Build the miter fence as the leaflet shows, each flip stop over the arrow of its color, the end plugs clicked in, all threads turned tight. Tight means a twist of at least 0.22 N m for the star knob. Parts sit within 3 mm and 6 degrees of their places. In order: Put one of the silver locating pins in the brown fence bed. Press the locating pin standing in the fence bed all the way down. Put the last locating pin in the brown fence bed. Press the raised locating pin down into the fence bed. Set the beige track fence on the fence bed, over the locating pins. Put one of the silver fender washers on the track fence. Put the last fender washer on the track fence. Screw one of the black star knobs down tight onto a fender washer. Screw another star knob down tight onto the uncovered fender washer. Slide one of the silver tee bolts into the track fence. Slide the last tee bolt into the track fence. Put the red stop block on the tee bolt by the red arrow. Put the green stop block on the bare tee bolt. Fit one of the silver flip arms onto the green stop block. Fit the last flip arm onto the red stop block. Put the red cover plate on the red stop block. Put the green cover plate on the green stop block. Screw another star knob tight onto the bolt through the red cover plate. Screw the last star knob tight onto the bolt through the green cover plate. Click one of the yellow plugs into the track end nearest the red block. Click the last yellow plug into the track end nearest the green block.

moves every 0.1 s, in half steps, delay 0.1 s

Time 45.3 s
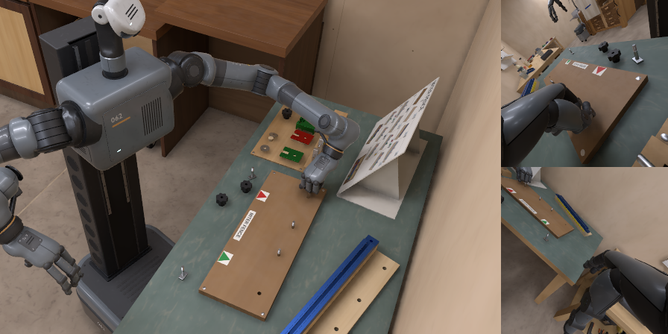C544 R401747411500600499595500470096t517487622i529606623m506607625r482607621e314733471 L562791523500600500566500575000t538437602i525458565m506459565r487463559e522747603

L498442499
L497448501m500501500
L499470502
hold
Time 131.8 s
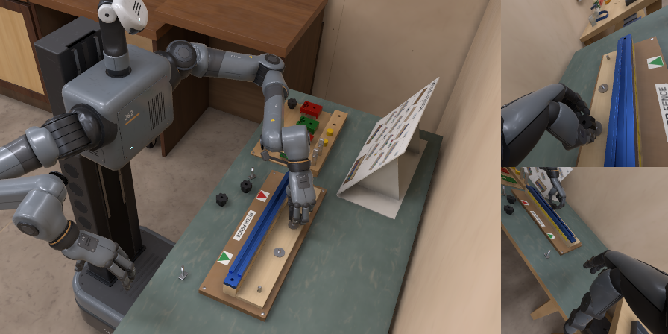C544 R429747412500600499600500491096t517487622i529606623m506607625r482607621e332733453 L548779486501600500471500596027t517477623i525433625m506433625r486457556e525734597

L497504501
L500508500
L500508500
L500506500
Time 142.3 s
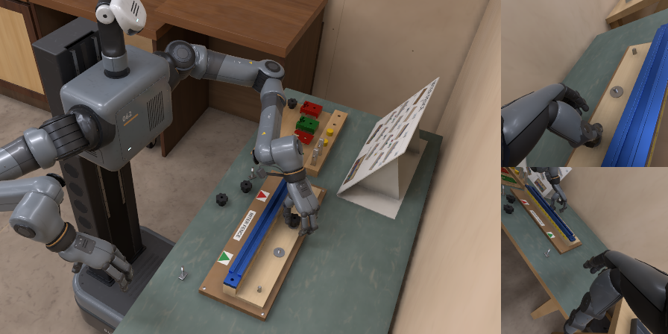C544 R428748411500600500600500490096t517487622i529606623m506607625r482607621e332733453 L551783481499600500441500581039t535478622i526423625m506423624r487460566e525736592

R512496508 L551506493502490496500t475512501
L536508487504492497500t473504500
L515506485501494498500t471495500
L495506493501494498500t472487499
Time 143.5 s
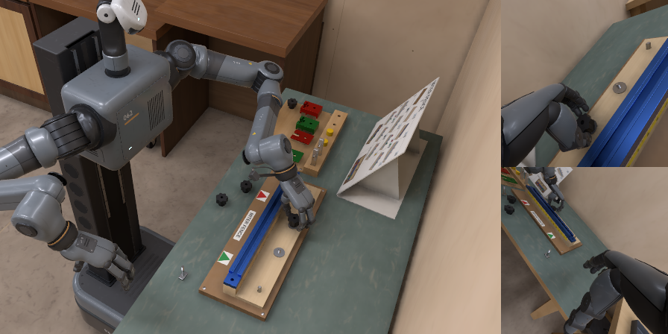C544 R429747413500600499600500491096t517487622i529606623m506607625r482607621e333733453 L548784487501600500427500568038t507478622i526423625m506423624r487460566e524739593

R497502496 Lt508505502
L496498495t510505502
L496498498t509504501
hold
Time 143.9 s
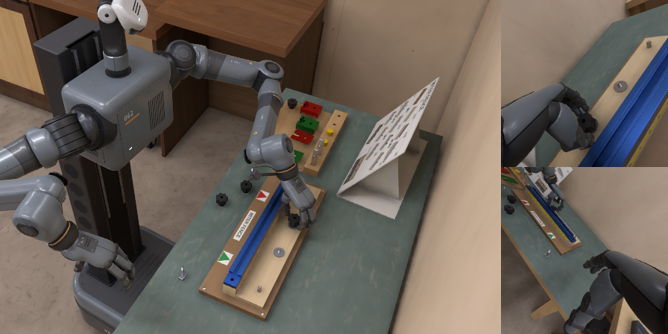C544 R429747412500600499600500491096t517487622i529606623m506607625r482607621e333733453 L547784486500600501427499569043t514482624i526423625m506423624r487460566e524738593

hold
Lt501500500
R501500498 L500500500t501495500i500505500m500505500
hold
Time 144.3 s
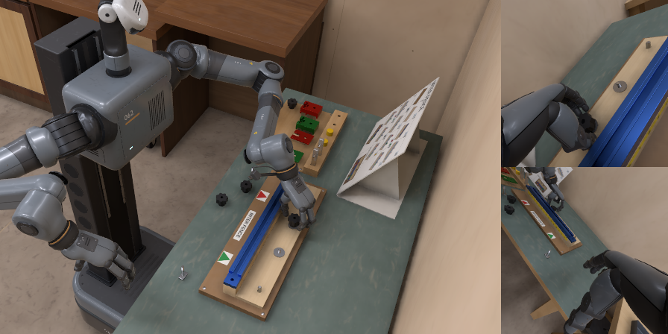C544 R429747412500600499600500491096t517487622i529606623m506607625r482607621e332733453 L548784486500600501428499569044t517483623i526423625m506423624r487460566e524738593

R502500501 L501500503500502500500t500495500i500505500m500505500
L501500503t500496500i500505500m500505500
L499500502500502500500t500496500i500505500m500505500
Li500505500m500505500
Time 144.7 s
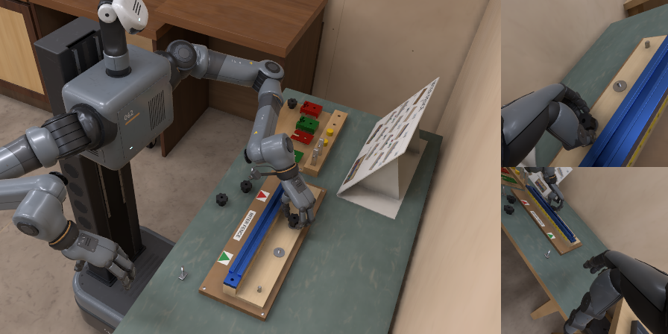C544 R429747412500600499600500491096t517487622i529606623m506607625r482607621e332733453 L548784487500600501428499570032t517478624i526430625m506429625r487460566e524738593

L498500499500502500500t500499500i500501500m500499500
L500500500500504500500t501487497i499507498m500506498r500500499
L497498501498514499500t502473492i499514496m500513495r500500497
L497496501498532499500t504463485i498519493m500519492e502482519
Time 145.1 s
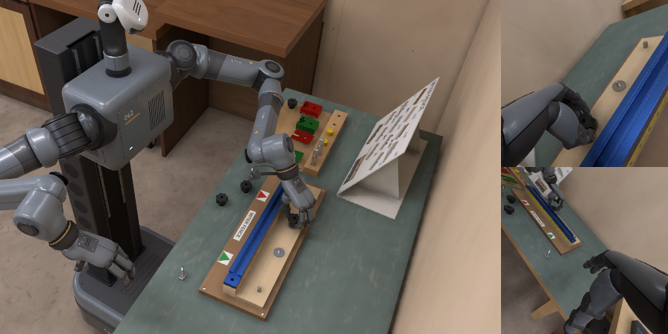C544 R429747412500600499600500491096t517487622i529606623m506607625r482607621e332733453 L548784487500600501430500572028t517476623i525431625m506431625r487460566e524738594

L498496499499548502500t503468488i499517494m500516493r500500497
L498496499499558502500t502466486i498519494m500518493r500500497
L497496501498546499500m500517493
L496496498498524499500r500500497
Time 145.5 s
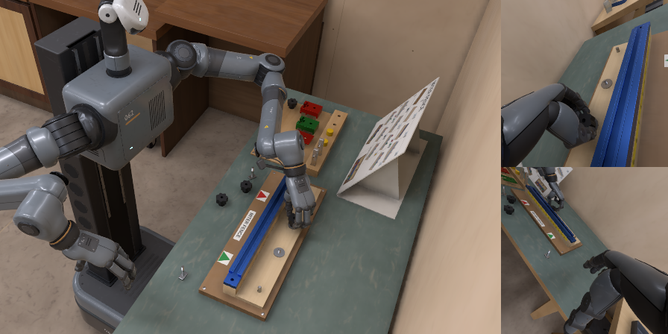C544 R430747412500600499600500491096t517487622i529606623m506607625r482607621e333733453 L548783487500600500459500591026t520474623i526431624m506432624r487460562e525734597

L496496498500508500500r500500497
hold
Lt498467486r500499498
hold
hold
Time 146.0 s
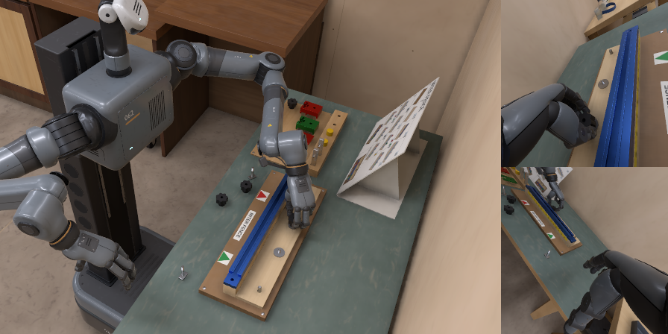C544 R429747412500600499600500491096t517487622i529606623m506607625r482607621e333733453 L548783487500600500464500593026t521474623i526431625m506432624r487459558e525733598

L496496498500520500500r500499499
L496496498500538500500
L498496499500546500500
L498496499500546500500t497466486r500499499
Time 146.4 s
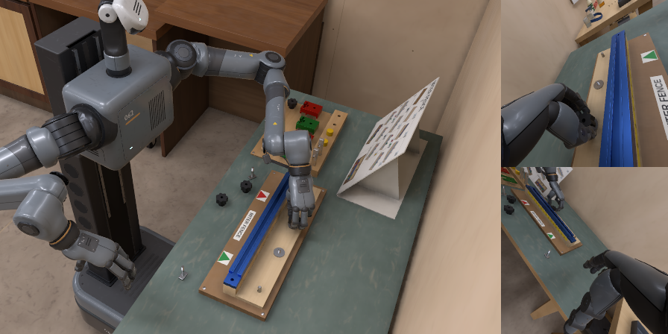C544 R429747412500600499600500491096t517487622i529606623m506607625r482607621e333733453 L548783487500600500480500598026t521474623i525432625m506432624r487458557e525732597

L500496500500530500500
hold
Lt495466486
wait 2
L500496500501514498500
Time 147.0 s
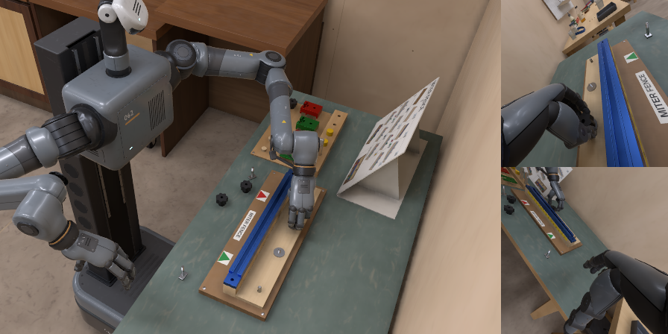C544 R429747412500600499600500491096t517487622i529606623m506607625r482607621e332733453 L548783487500600499496501600025t521474623i525433624m506432624r486457556e525731596

L500496500501524498500t494466486
L502496501500528500500
L502496501500528500500
L500498500500520500500t492466486i499517494
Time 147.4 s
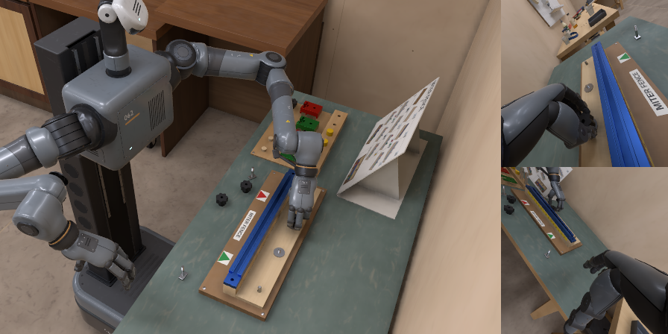C544 R429747412500600499600500491096t517487622i529606623m506607625r482607621e332733453 L548783487500600500508500600025t522474623i525433624m506432624r486457556e526731595

L498498499
hold
hold
Lt497482495i499510498m500509497
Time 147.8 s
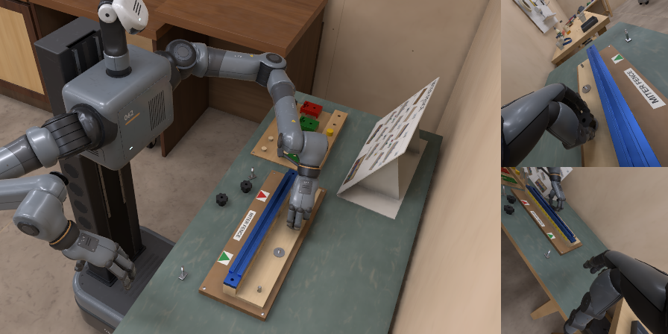C544 R429747412500600499600500491096t517487622i529606623m506607625r482607621e333733453 L548783487500600500515500599026t517474623i526431625m506432624r486457556e526731594

Lt501500500i500500501m500501500
Lt501501500i500499500m500499500
Lt500501500i500498500m500498500
Lt499501499i500498499m500498499
Li500497500m500497500
Lt499507500i501494500m500492500r500501504
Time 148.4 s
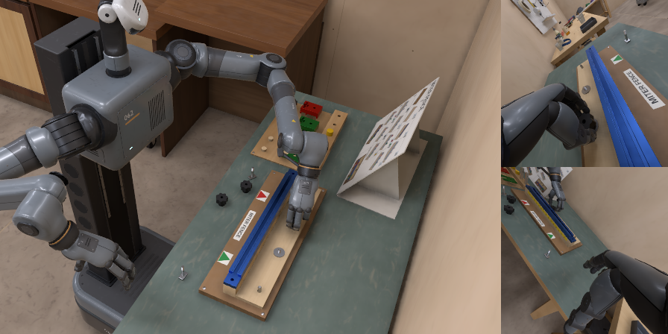C544 R429747412500600499600500491096t517487622i529606623m506607625r482607621e332733453 L548783487500600499516501599032t518478624i526429625m506429624r486457556e526731593

Lt499507500i500496500m500494500r500501505
L500500500t499505500i500497500m500497500r500501505
Lt500501500r500501505
Lr500501505
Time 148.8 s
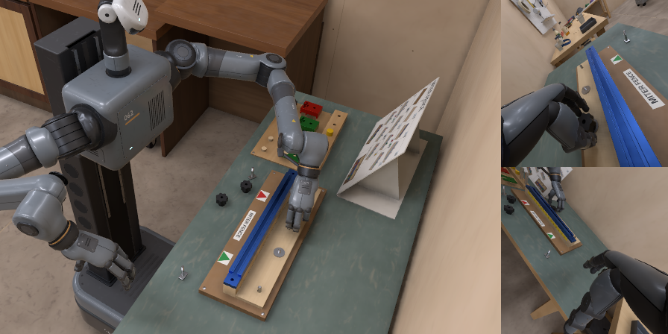C544 R429747412500600499600500491096t517487622i529606623m506607625r482607621e332733453 L548783487500600499517500599044t517484623i526424625m506423624r487458561e526731593

Lr500501504
hold
hold
L500472500t500502500i500497500m500497500r500500501
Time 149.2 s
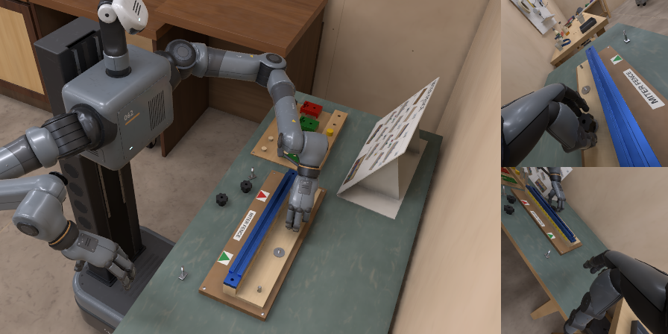C544 R429747412500600499600500491096t517487622i529606623m506607625r482607621e332733453 L548783487500600500517500599043t517483623i526424625m506424624r487460566e526731593

L497446505501502498500e503470506
L482432522501512498500e502464519
L465438541502524501500e497470532
L455456553500534500500
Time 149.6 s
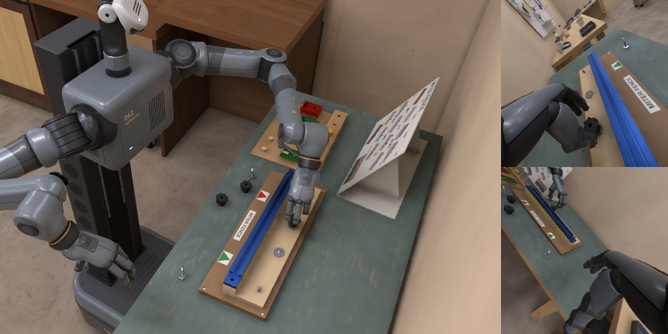C544 R429747412500600499600500491096t517487622i529606623m506607625r482607621e332733453 L546774488501600500520500598047t517485623i526422625m506421624r487460567e526726595

L446482560500538500500
L445496564501538503500
L445500564501540503500
L446502562502540501500
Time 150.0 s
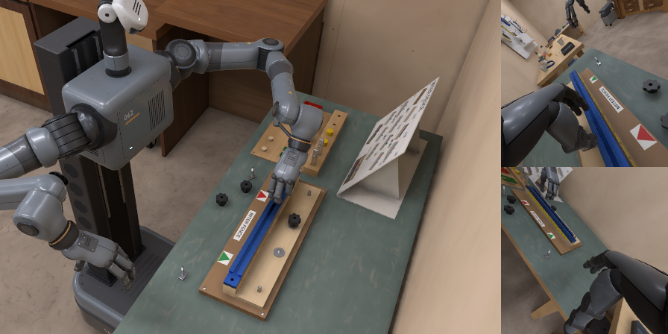C544 R429747412500600499600500491096t517487622i529606623m506607625r482607621e332733453 L535767501501600500545500589048t517485623i526421625m506421624r487460567e524723605

L444504561502540501500e486488536
L443508563501540503500
L446516562501538503500
L446536560502536501500
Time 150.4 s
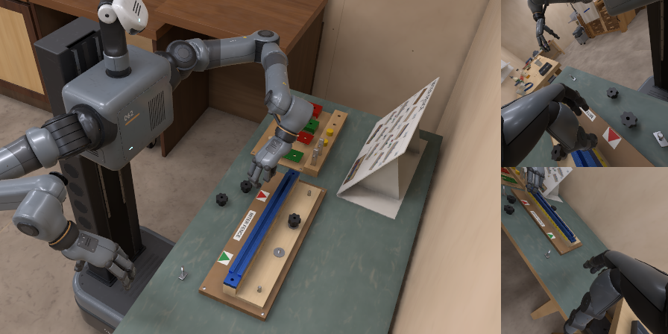C544 R429747412500600499600500491096t517487622i529606623m506607625r482607621e333733453 L523768514501600499569500572048t517485623i526421625m506421624r487460567e521721614

L451554556502534501500
L468560535501524503500
L485554515501512503500
L494534503
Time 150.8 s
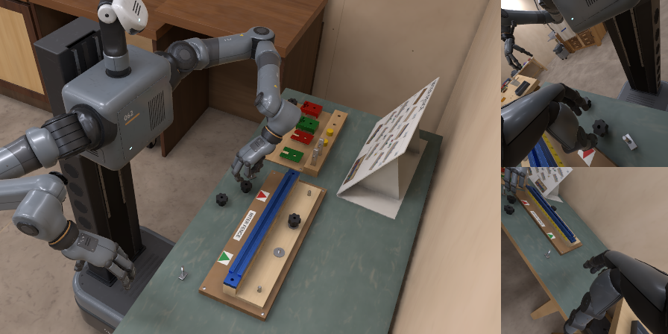C544 R429747413500600499600500491096t517487622i529606623m506607625r482607621e333733453 L513778525501600500584499554048t517485623i526421625m506421624r487460567e517724620

L498512499500500500500
hold
hold
hold
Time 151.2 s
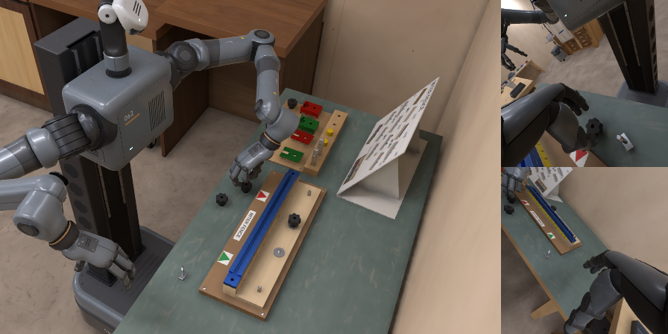C544 R429747412500600499600500491096t517487622i529606623m506607625r482607621e333733453 L513783525500600500585500553048t517485623i526421625m506421624r487460567e517726619

hold
L502516501
L502532501
L500538500
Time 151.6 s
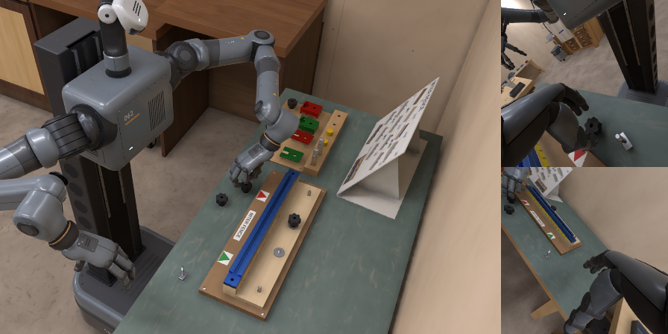C544 R429747412500600499600500491096t517487622i529606623m506607625r482607621e333733453 L513785525500600500585500553048t517485623i526421625m506421624r487460567e517726619

L500534500
L500520500
L500508500498500499500
hold
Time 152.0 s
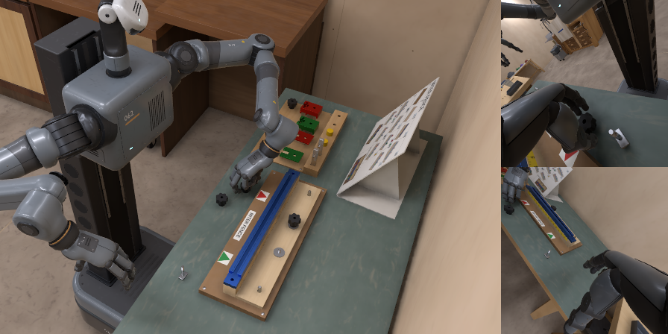C544 R429747412500600499600500491096t517487622i529606623m506607625r482607621e333733453 L513791525500600500585500553048t517485623i526421625m506421624r487460567e517729619

hold
Lt500497500i500503500m500503500
Lt500495500i500505500m500505500
Lt500495500i500505500
Lt500496500i499506500m500505500
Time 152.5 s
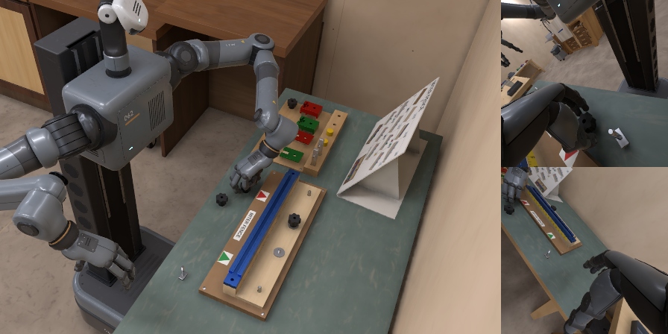C544 R429747412500600499600500491096t517487622i529606623m506607625r482607621e333733453 L513791525501600500585500553043t517483623i526424625m506423624r487460567e517729619

Lt500497500i499506500m500505500
Lt500497500i499506500m500505500
Lt500497500i499506500m500505500
Lt500497500i499506499m500505500
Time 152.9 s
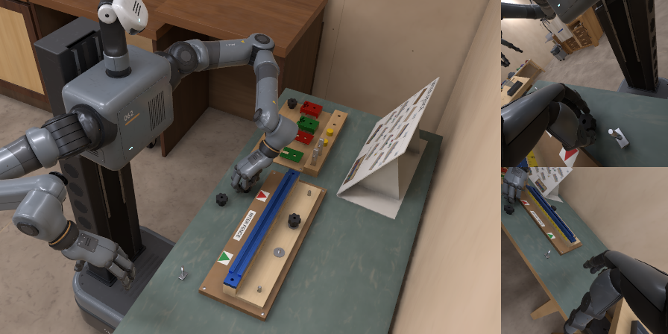C544 R429747412500600499600500491096t517487622i529606623m506607625r482607621e333733453 L513791525501600500585500553033t517479623i526431625m506429624r487460567e517729619

Lt500501500i500501499m500505500
Lt500499500i500502499m500500499
Lt501491499i500505499m500502499r500500499
Lt501483497i499508499m500504498r500500497
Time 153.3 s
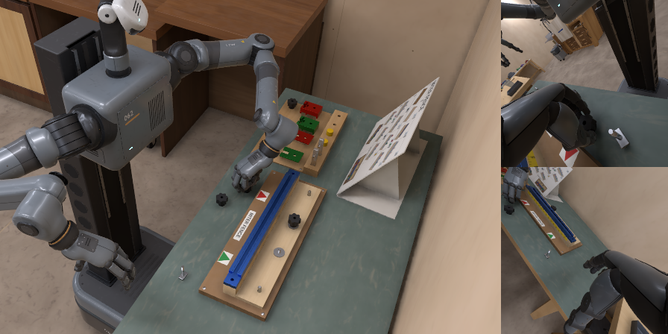C544 R429747412500600499600500491096t517487622i529606623m506607625r482607621e333733453 L513791525501600500585500553031t517480624i525433624m506433625r487460567e517729619

L499494502
L499472502i499509498m500507498r500500497e501480503
L501448498500498500500t502485497i499510498r500500497
L506426485500488500500r500500497
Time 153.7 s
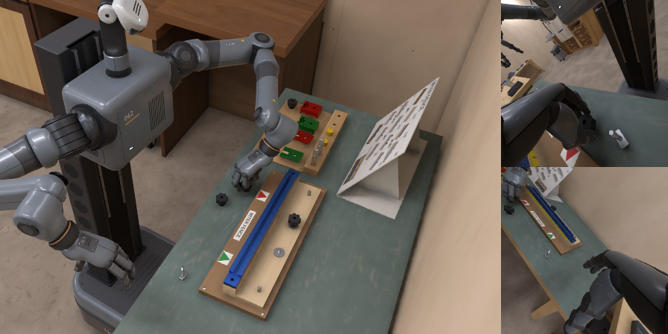C544 R429747412500600499600500491096t517487622i529606623m506607625r482607621e333733453 L513788525501600500585500553028t516477624i525433625m506433624r487460564e517727620

L512416472500478500500r500500497
L517428459502470501500
L519450451502464501500i499509497r500500497
L519466447500462500500
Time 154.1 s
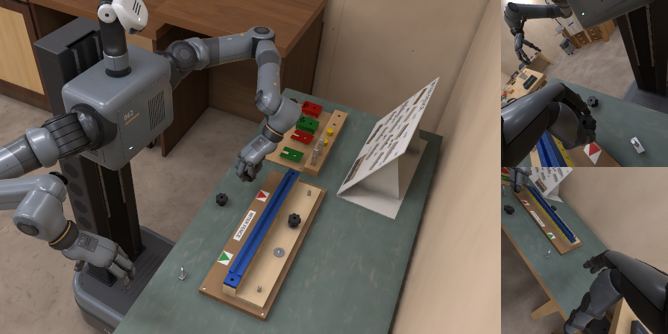C544 R429747412500600499600500491096t517487622i529606623m506607625r482607621e333733453 L515772520501600500576499565028t517477624i525434625m506433624r487460560e518722618

L520474443498462499500t502483496r500499498
L521482441498462499500t502481495i499510497m500507497r500499498e514496473
L523488438498462499500t502479495i499511497m500508498e516494465
L525492434500462500500m500508497r500499499
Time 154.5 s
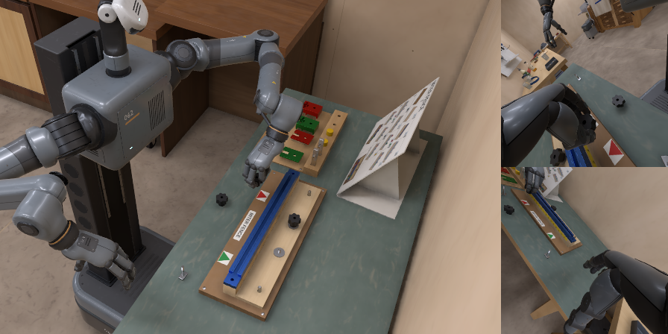C544 R429747412500600499600500491096t517487622i529606623m506607625r482607621e332733453 L520766507500600500554500584027t517477624i525434625m506433624r487459558e521721612

L525494430500462500500r500499499
L530496421498462499500m500509497
L531500415498462499500
L533502407498464499500
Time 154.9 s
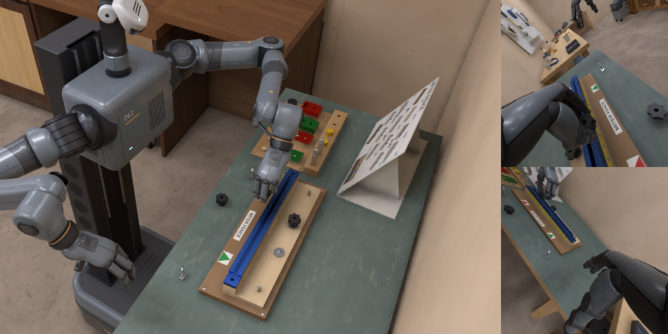C544 R429747412500600499600500491096t517487622i529606623m506607625r482607621e333733453 L526764492500600500528500596027t516477624i525434625m506433624r486458556e525722601

L535506401499466497500
L536518399499472497500
R500500500 L534532407498478499500
L525548434498486499500
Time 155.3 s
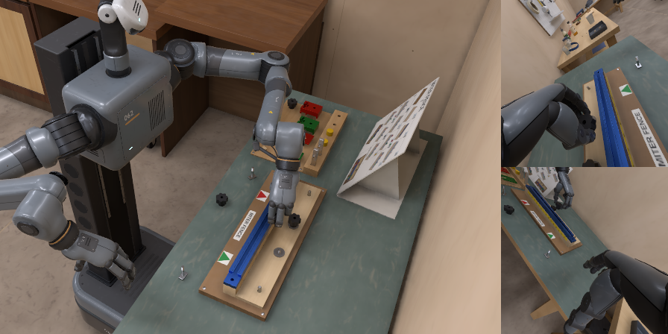C544 R429747412500600499600500491096t517487622i529606623m506607625r482607621e333733453 L533766471499600500504500600027t516477624i525434625m506433624r486458556e528724583

L514556464499492497500
L506548488
L501530498
L500514500498500499500
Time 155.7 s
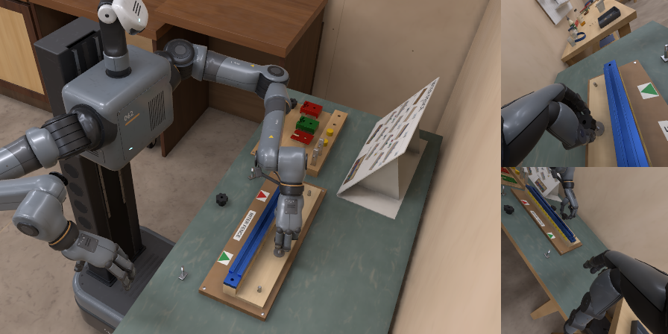C544 R429747412500600499600500491096t517487622i529606623m506607625r482607621e333733453 L537776461500600500496500600027t516477624i525434625m506433624r486458556e527729573

hold
hold
hold
hold
L500500500497500501500
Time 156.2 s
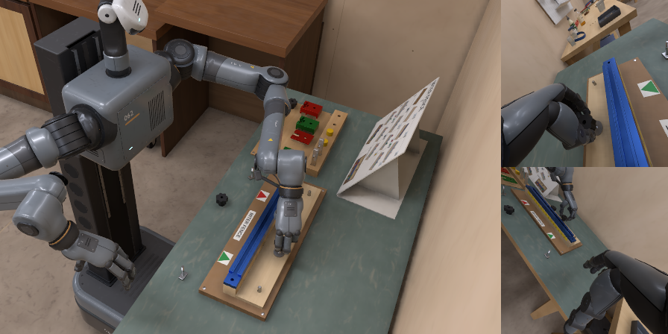C544 R429747412500600499600500491096t517487622i529606623m506607625r482607621e333733453 L537778461500600500496500600027t516477624i525434625m506433624r486458556e526730573

L498502499496500503500
hold
hold
hold
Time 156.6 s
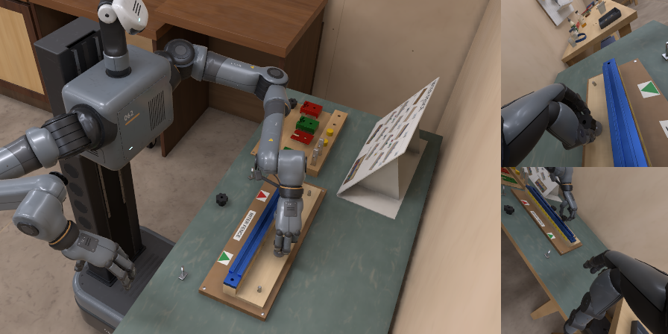C544 R429747412500600499600500491096t517487622i529606623m506607625r482607621e333733453 L537779461499600498496502600027t516477624i525434625m506433624r486458556e526731574

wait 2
L498502499
L498504499502500501500
L498508499e500496496
L500508500e500496500
L500506500
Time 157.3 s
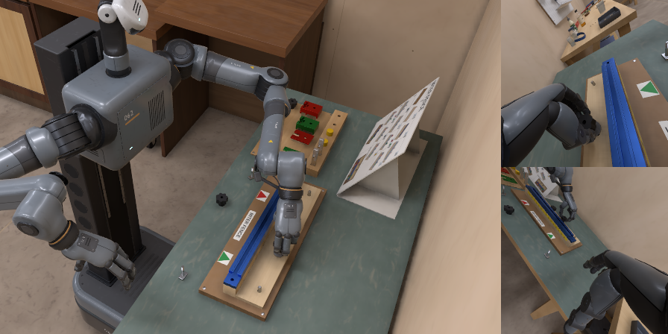C544 R429747412500600499600500491096t517487622i529606623m506607625r482607621e333733453 L536780461499600499496501600027t516477624i525434625m506433624r486458556e526731573

hold
hold
hold
L502502501
L502504501
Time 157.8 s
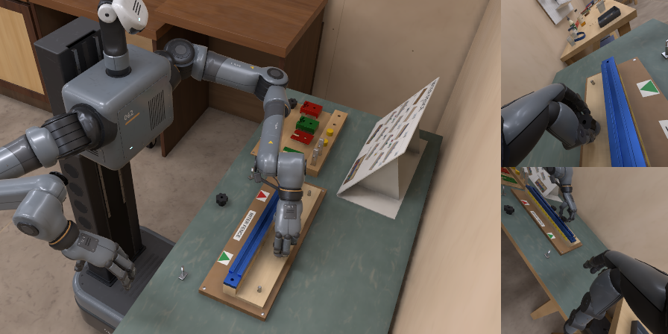C544 R429747412500600499600500491096t517487622i529606623m506607625r482607621e332733453 L537780461499600499496501600027t516477624i525434625m506433624r486458556e526731573

L500506500
L500504500500504500500
L500502500500526500500t503480495
L500500500500554500500
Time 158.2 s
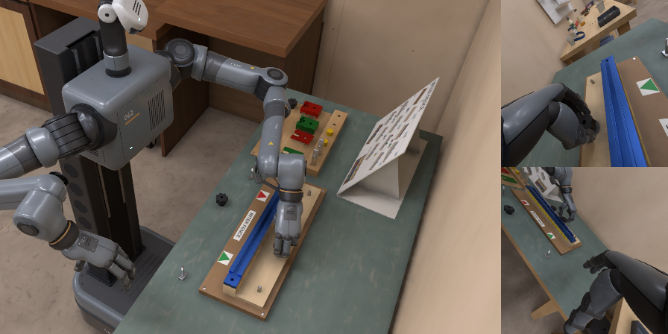C544 R429747412500600499600500491096t517487622i529606623m506607625r482607621e332733453 L537782461499600499497501600027t516477624i525434625m506433624r486458556e526731573

L501500503500576500500
L501500503500588500500
L502500501500594500500
L502500501500598500500
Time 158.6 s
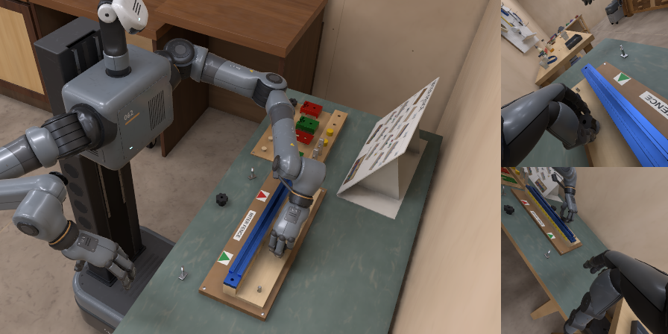C544 R429747412500600499600500491096t517487622i529606623m506607625r482607621e332733453 L537782461498600500547501588027t518477624i525434625m506433624r486458556e524731564

L501500503500590500500
L502500501501572498500
L502500501501552498500
L499500502501530498500
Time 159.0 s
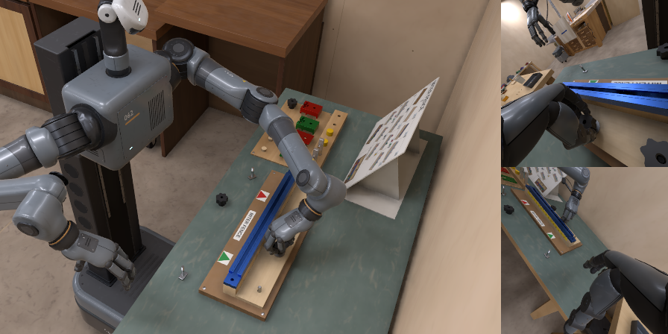C544 R429747412500600499600500491096t517487622i529606623m506607625r482607621e332733453 L536782461498600500591502542027t518477624i525434625m506433624r486458556e515728541

hold
hold
hold
L502500501501496498500t500486497i499508498m500506498
